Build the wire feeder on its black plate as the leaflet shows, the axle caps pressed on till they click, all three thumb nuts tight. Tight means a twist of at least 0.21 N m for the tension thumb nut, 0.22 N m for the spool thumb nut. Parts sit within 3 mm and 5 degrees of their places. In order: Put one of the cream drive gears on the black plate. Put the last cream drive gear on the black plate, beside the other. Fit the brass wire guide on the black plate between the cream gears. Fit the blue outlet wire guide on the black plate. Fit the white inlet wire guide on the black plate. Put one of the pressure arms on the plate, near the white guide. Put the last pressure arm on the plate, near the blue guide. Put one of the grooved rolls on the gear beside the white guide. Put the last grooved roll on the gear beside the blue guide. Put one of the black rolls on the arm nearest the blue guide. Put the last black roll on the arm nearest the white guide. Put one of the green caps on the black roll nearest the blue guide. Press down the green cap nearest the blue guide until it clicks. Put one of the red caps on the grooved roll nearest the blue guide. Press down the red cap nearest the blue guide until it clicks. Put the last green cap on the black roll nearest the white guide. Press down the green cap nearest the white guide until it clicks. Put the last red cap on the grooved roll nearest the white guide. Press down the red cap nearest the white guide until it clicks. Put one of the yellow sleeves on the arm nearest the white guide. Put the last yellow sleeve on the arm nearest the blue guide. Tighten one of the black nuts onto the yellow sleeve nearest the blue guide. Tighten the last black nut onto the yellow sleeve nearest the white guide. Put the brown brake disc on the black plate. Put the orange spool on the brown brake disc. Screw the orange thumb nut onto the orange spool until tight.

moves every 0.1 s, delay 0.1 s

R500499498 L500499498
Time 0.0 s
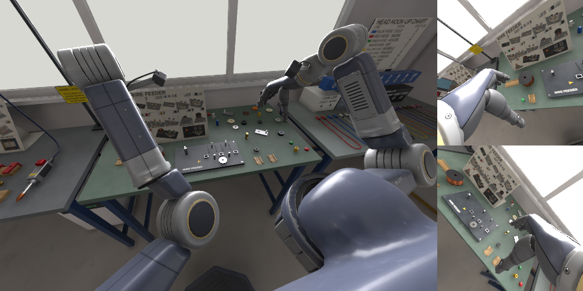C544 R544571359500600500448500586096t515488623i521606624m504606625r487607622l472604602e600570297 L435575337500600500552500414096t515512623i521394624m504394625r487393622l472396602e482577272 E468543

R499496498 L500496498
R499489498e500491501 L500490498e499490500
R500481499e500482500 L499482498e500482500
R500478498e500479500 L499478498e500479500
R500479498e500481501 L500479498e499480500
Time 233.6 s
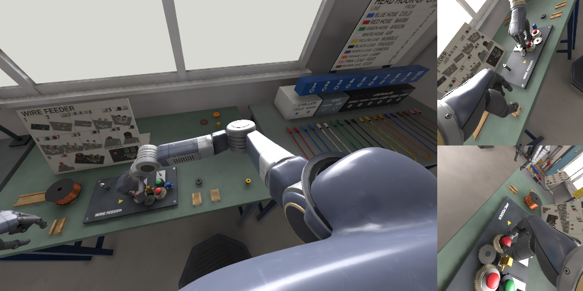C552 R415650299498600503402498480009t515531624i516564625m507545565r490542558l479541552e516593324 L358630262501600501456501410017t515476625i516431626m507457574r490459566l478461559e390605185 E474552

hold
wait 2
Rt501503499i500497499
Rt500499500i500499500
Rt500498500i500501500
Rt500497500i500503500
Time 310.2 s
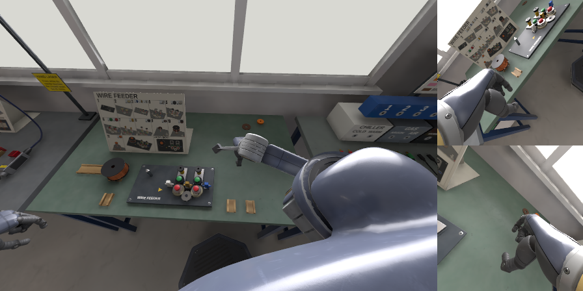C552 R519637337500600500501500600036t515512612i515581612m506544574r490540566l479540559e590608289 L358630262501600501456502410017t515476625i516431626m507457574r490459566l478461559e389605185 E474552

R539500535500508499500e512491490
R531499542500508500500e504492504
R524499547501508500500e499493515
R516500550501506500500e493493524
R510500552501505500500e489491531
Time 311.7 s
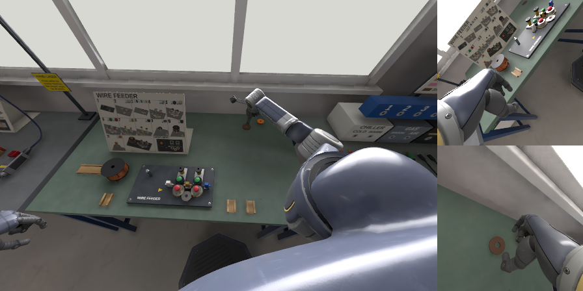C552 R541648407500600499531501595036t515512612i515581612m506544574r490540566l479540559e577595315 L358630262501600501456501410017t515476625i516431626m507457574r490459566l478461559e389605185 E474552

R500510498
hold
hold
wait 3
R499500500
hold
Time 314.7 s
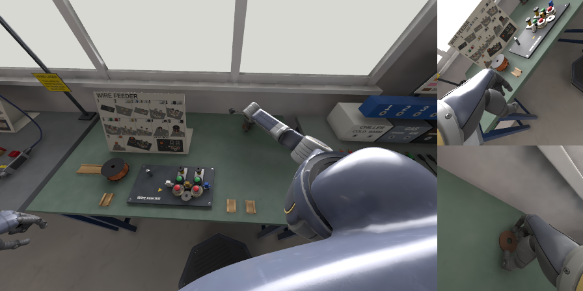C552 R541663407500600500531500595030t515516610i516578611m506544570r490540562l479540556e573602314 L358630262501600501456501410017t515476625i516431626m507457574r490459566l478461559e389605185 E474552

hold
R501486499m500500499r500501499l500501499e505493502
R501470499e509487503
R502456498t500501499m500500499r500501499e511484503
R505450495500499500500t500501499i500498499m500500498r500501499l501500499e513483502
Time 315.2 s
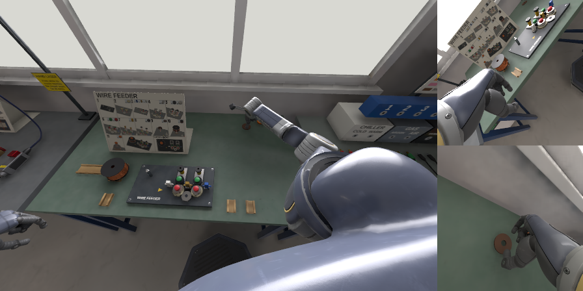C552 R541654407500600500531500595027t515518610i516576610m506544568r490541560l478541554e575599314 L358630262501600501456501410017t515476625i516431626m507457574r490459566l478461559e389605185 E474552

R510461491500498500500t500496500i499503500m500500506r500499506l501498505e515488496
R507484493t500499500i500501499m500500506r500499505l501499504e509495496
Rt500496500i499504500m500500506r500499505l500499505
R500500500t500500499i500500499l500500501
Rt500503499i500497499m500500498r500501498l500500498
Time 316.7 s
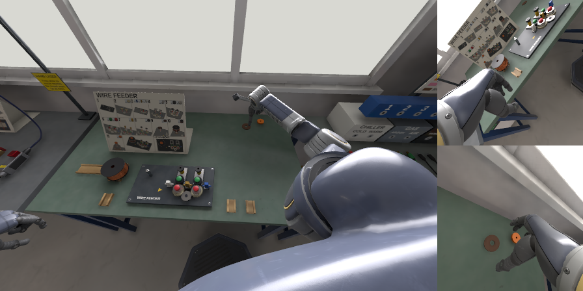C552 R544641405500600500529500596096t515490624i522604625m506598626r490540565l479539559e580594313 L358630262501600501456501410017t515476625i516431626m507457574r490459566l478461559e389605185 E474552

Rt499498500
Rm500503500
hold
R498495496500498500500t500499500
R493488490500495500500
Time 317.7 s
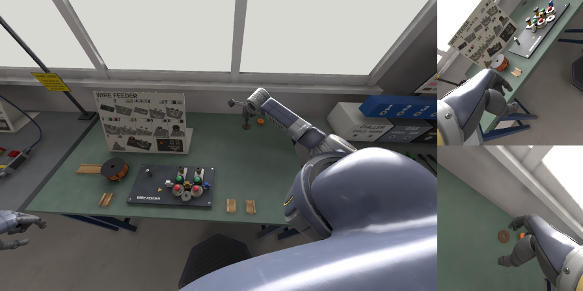C552 R532637391501600501505499600075t515503625i523592626m506595625r490540566l479539559e585595308 L358630262501600501456501410017t515476625i516431626m507457574r490459566l478461559e389605185 E474552

R471500465499482501500t500511500i500490500m500488500e505505491
R471501465500482501500t500509500i500490500m500489500e504505492
R472501465500482500500t500502500i500499500m500498500e503504494
R471500465499482500500i500498500m500497500e502502497
R471500466499482500500t500500499i500498499e500502498
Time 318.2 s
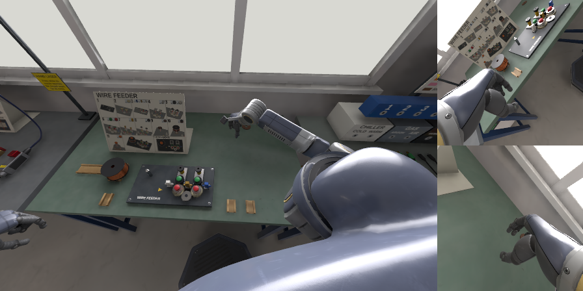C552 R515638372500600501470500595051t515515625i523580626m506580626r490540566l479539559e588598303 L358630262501600501456501410017t515476625i516431626m507457574r490459566l478461559e389605185 E474552

R471500466500482500500t500505499i500495499m500495499r500501499l500500499e499501500
R471500465500482501500t500500499i500499500m500499500r500501500l500500501
R472500465499482501500t500504499i500498500m500497499l500500499
R472500465499482500500t500500501i500500501m500500501r500500501l500500501
R472500465500482500500m500499500e494498508
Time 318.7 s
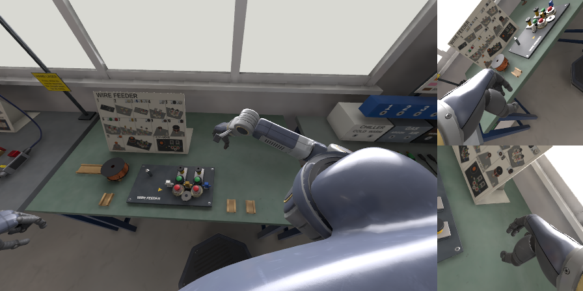C552 R500638355500600500442500582046t515516624i523577625m506577625r490541566l479539560e587599303 L358630262501600501456501410017t515476625i516431626m507457574r490459566l478461559e389605185 E474552

R471500465500482500500i500501500m500501500e492498510
R472500466500482500500e489499511
R472500465500482501500t500500499e487499512
R473501467499483501500
R476501471499485500500
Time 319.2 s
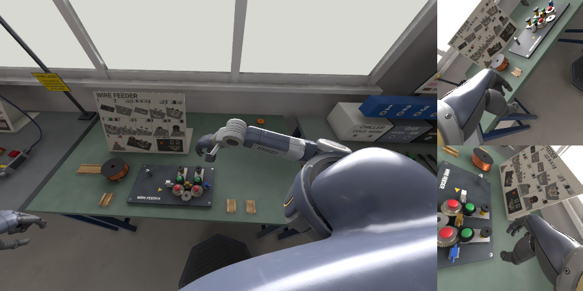C552 R482638334500600500416500554045t515517625i523577625m506577625r490540566l479539560e582599308 L358630262501600501456501410017t515476625i516431626m507457574r490459566l478461559e389605185 E474552

R482503478500488500500
R489506485500492500500
R495506492500496501500
R499503497500499501500
R501500499
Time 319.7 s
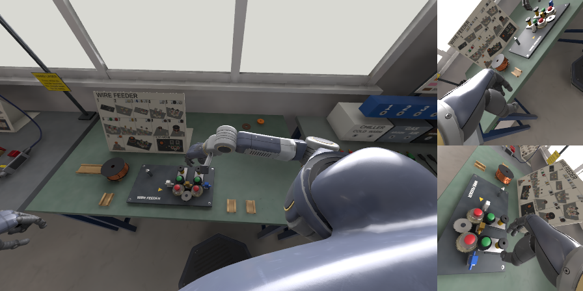C552 R475641325500600500408500539046t515517624i523577625m506577625r490540566l479539560e577600312 L358630262501600501456501410017t515476625i516431626m507457574r490459566l478461559e389605185 E474552

hold
hold
R501507500
R501513500
R502513499
R502510499
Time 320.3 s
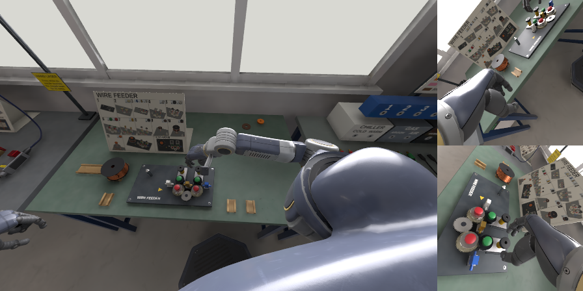C552 R475643326500600500408500539046t515517624i523577625m506577625r490540566l479539560e577602311 L358630262501600501456501410017t515476625i516431626m507457574r490459566l478461559e389605185 E474552

R501506499
hold
hold
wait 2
R502499500
hold
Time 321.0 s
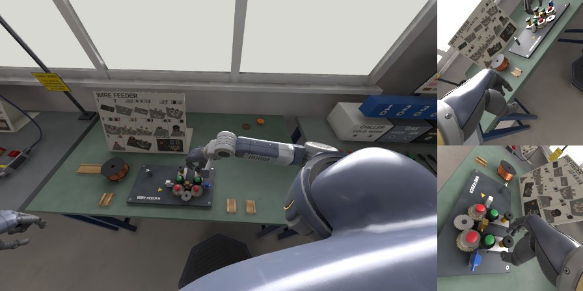C552 R475647325500600500408500539046t515517624i523577625m506577625r490540566l479539560e577603310 L358630262501600501456501410017t515476625i516431626m507457574r490459566l478461559e389605185 E474552

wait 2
Rt500508500i500492500m500492500
Rt500512500i500488500m500488500
Ri500488500m500488500
Rt500510500i500488500m500488500
Rt500501500i500499499m500499499
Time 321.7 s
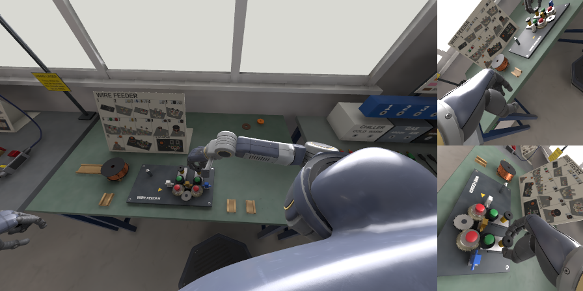C552 R475646326500600500408500539026t515527624i524568626m506567626r490540566l479539560e577603310 L358630262501600501456501410017t515476625i516431626m507457574r490459566l478461559e389605185 E474552

Rt501508498i499495498m500496498r500500498l500500498
Rt502520493i498491496m499492495r500500497l501500497
Rt503526490i498486495m499487494
R501499500500504500500t502524491r500500497l501501497
R501499500500512500500t503525491i498484495m500486495r499500497
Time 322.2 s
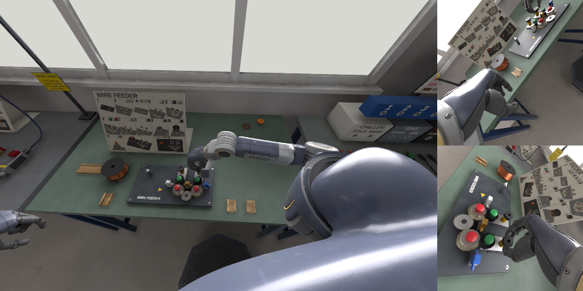C552 R475647326500600500408500539022t515529624i524567625m506566625r491540564l479539557e577603310 L358630262501600501456501410017t515476625i516431626m507457574r490459566l478461559e389605185 E474552

R501499499500518500500t502521493i498485496m500488496l500500498e492513495
R501499500500520500500t503517495i498488497m500490497r500500497l500500498
R502499500500519500500i498489497l500500498
R502499500500519500500t506521494i498489497m500488496r500501497l500501498
R502500501500520499500t508523492i497487496m499486495l500501498
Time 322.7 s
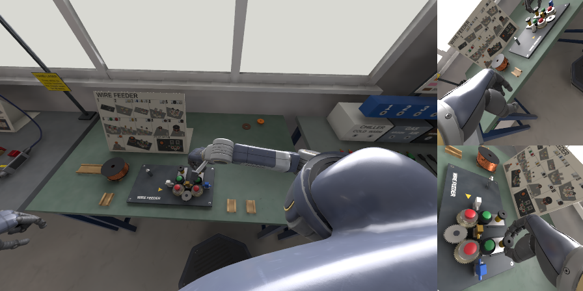C552 R475646325500600500424500565022t511529623i524565625m506566625r490540559l479540554e573610307 L358630262501600501456502410017t515476625i516431626m507457574r490459566l478461559e389605185 E474552

R503500501500520499500t510526491i497487496m499485494r500501498l500501498
R503499501501517500500t512526491r500501498
R504499501501512500500t514525491l500501499
R504500501500509499500t515526490r499501499
R502500500500498500500
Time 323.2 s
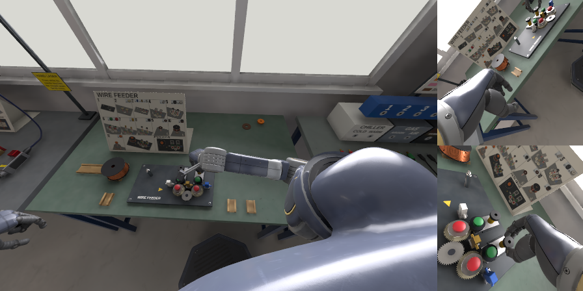C552 R475646325499600500448500585020t508530623i525563625m507566626r490542556l478541551e566617304 L358630262501600501456502410017t515476625i516431626m507457574r490459566l478461559e390605185 E474552

Rt517526491m499484493r500501499
hold
hold
Rt517526490i496487495
R502499500500503500500
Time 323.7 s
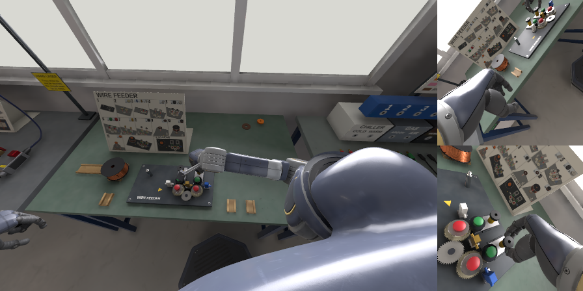C552 R474646325499600500446499584020t509529623i525563625m507566625r490543556l478542551e566617304 L358630262501600501456501410017t515476625i516431626m507457574r490459566l478461559e389605185 E474552

R502499500500510500500t518527489m498484493
R502500500500515500500
R502500500500511500500
R503499500500505500500
Rt510526490
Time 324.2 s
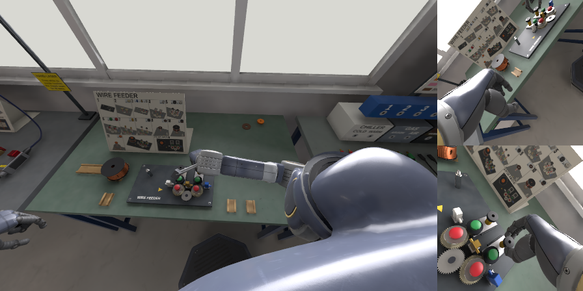C552 R474646325498600500458499591020t517530624i524562625m506566626r490543556l478542551e562619303 L358630262501600501456502410017t515476625i516431626m507457574r490459566l478461559e390605185 E474552

Rt499517493m500483492
Rt490511496i499491497m500487495
R506499498t489503499
Rt491500501
R507498498t490492504i499499499m500494497r500499502l500499501
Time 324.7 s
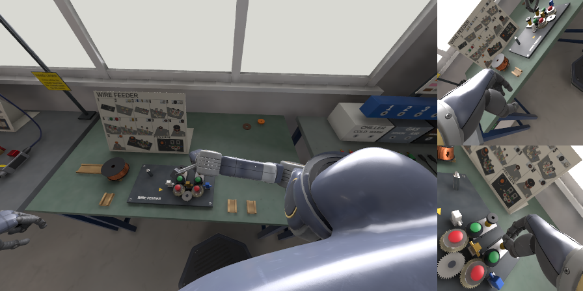C552 R474646325498600500459499591000t529550616i523559624m505564625r490543556l478542551e562620302 L358630262501600501456501410017t515476625i516431626m507457574r490459566l478461559e390605185 E474552

R507497498t489479507i500509501m501504500r500498506l501499503
Rt491472507i501515501m501510500r500497507l501498507
Rt490469507i501515501m501511500r500499508l500499504
R506501499t488467506
Rt485476502i500503500m500503500r500500502l500500502
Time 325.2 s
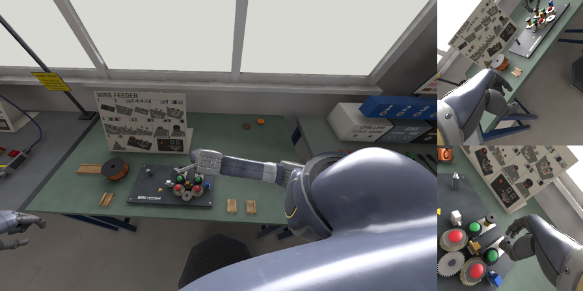C552 R475645325499600500460499592027t524531622i524572625m506572625r490540563l479540557e562620303 L358630262501600501456502410017t515476625i516431626m507457574r490459566l478461559e390605185 E474552

Rt493495501r500500501
Rt498504500m500499500
Rt503508500l500500501
hold
hold
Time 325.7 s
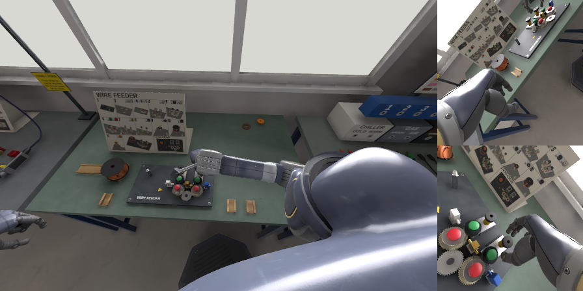C552 R475646325499600500460500592045t513515624i524575625m506575625r490540566l478540559e561620303 L358630262501600501456501410017t515476625i516431626m507457574r490459566l478461559e389605185 E474552

R501498500
R501491500t500501500
R501483499l501499501e495494510
R501482499
R501486499
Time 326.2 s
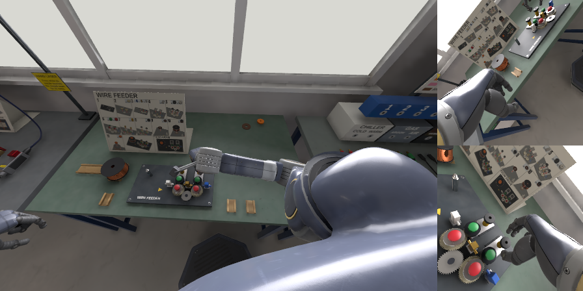C552 R474642325499600500460499591042t515519624i524575625m506575625r490540566l478539559e560618305 L358630262501600501456501410017t515476625i516431626m507457574r490459566l478461559e389605185 E474552

hold
R501498499
hold
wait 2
Rt500497501i499504502m499496498
Rt500488502i497514502m499481487
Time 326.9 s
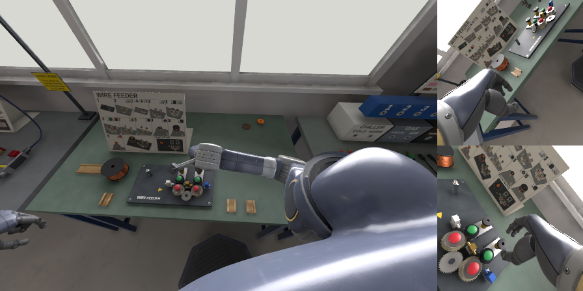C552 R474638325499600500460500591042t515519624i524575625m506575625r490540566l479539560e559617307 L358630262501600501456501410017t515476625i516431626m507457574r490459566l478461559e389605185 E474552

Rt500477501i495520501m499473471
Rt501476498i495524497m500475457
Rt500481497i494517497m501487468
Rm501497480
hold
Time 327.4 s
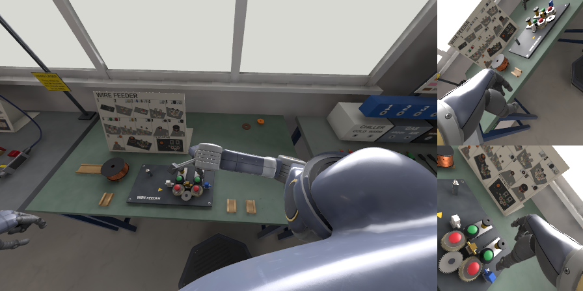C552 R474638325499600500460500591069t515490624i517605624m506543580r490540566l479539560e559617307 L358630262501600501456501410017t515476625i516431626m507457574r490459566l478461559e389605185 E474552

Rm500500496
R502497500
R503487503500501500500m500500499
R507479507500503500500t501509501i500496501
R517484520500507500500t501516501i500488501
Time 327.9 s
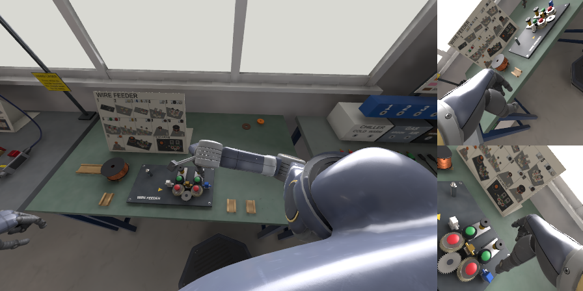C552 R475635326499600500461500592071t515488623i515604624m506544574r490540566l479539560e558617308 L358630262501600501456501410017t515476625i516431626m507457574r490459566l478461559e389605185 E474552

R527493533500511500500t500515499i500488501e516495499
R533500538500513500500t500512493i500492498e520496495
R534502539500514500500t500507492i500492489e518497493
R533503539500514500500t500503494i500493490e515498494
R532503539500514499500t500504493e512497496
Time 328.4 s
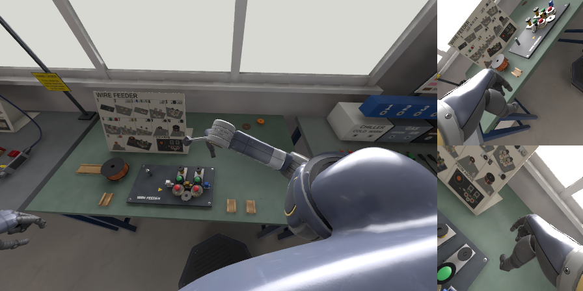C552 R488632343499600500480500598043t516508619i515587623m506544574r490540566l479539560e565614307 L358630262501600501456501410017t515476625i516431626m507457574r490459566l478461559e389605185 E474552

R532503539501513499500t500503498i500500501e510496497
R532503539501513500500t499508497i500495501m500500498r500500498l500501498e509496499
R533503539500514500500t500503498i500498499m500499500r499500500l500501500e506495502
R533503539500514500500t500505497i500495497m500500499r500500499l500500499e504494504
R532503539501514500500t501506498i501493498m500500497r500500497l500500497e503493505
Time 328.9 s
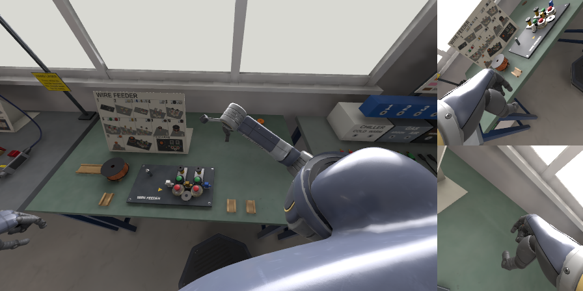C552 R506634365500600499506501600032t515515613i515580617m506543573r490540565l479539559e571612306 L358630262501600501456501410017t515476625i516431626m507457574r490459566l478461559e389605185 E474552

R532503539501514500500t500507499i501492499m500500497r500500497l501500497e501492507
R532503539501514500500t499494501i499504498m500500502r500500502l500500502e499491509
R532503538500514499500t499492501r500500502l500500502e498490511
R532503539501513499500r500500502e496488513
R531504539501513500500r500500501l500500501e495487514
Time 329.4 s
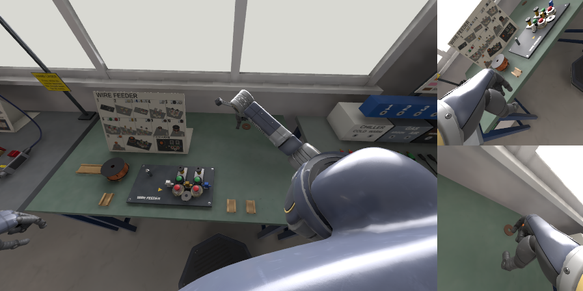C552 R526637389500600499535501594033t515514612i515580613m506543574r490540565l479539559e571607310 L358630262501600501456501410017t515476625i516431626m507457574r490459566l478461559e389605185 E474552

R531509537501513500500
R528515533501512500500
R520523524501509500500
R511528513501505499500
R505525505
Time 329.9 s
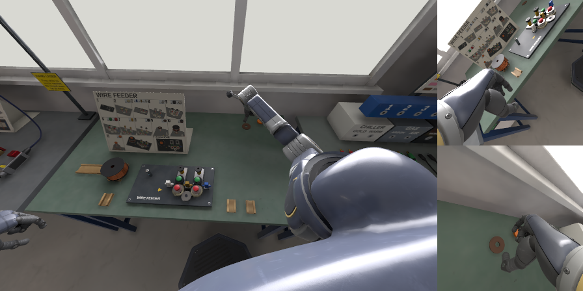C552 R540645407500600499554501584036t515512612i515581613m506544574r490540566l478539560e567602316 L358630262501600501456501410017t515476625i516431626m507457574r490459566l478461559e389605185 E474552

R502518500
R500509499
R500502499500500500500
hold
R500499499
hold
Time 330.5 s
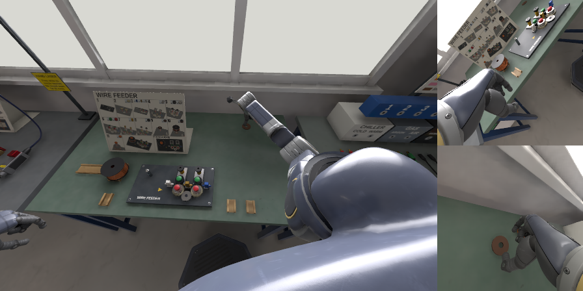C552 R541652408500600500554500584036t515512612i515581613m506544574r490540566l478539560e565605315 L358630262501600501456501410017t515476625i516431626m507457574r490459566l478461559e389605185 E474552

hold
R500500498
hold
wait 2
R500511499e499500500
R500521499500500501500
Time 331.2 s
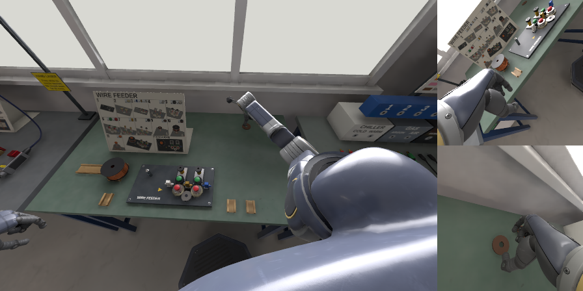C552 R541652407500600500554500584036t515512612i515581613m506544574r490540566l478539560e565605315 L358630262501600501456501410017t515476625i516431626m507457574r490459566l478461559e389605185 E474552

R501521499
R501516500
R501511499501500500500
R501507499
hold
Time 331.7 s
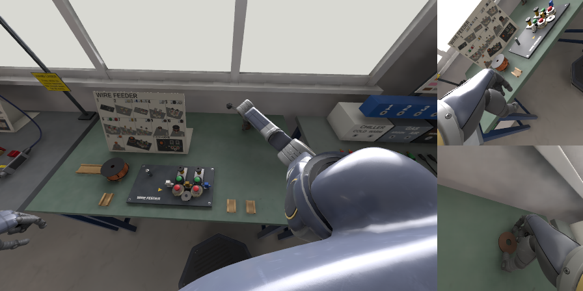C552 R541662407500600500554500584036t515512612i515581613m506544574r490540566l478539560e563607314 L358630262501600501456501410017t515476625i516431626m507457574r490459566l478461559e389605185 E474552

R500503499
hold
hold
Rt501504495i501496495
Rt501502500i501498500
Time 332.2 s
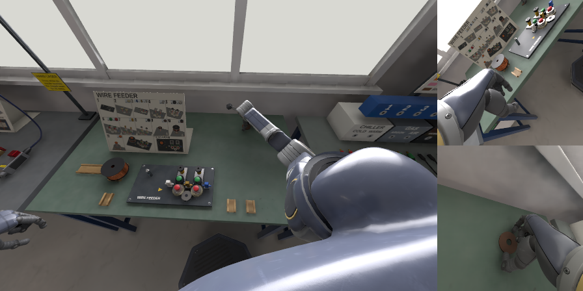C552 R541662408500600500554500584036t515512611i515581612m506544574r490540566l478539560e563607315 L358630262501600501456502410017t515476625i516431626m507457574r490459566l478461559e389605185 E474552

Rt501505499i501495499m500500498r500501498l501500498
R501500499t501507499i501494499m500500497r500500497
Rt501505498i501496498m500500497l501500497
Rt500503498i500498498m500500497r500500497
Rt500503499m500500497r500500497l500500498
Rm500500497l500500498
